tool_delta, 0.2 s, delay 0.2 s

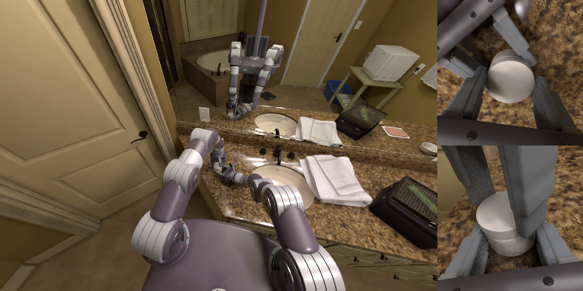R 1 874 542, -72 34 61, 65 0 76, 55. L -5 835 547, 0 100 0, -100 0 -4, 57. Camera 1762, 0 76 65, 100 0 0

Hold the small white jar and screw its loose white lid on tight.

R497499499508499496490 L499500501500500604490
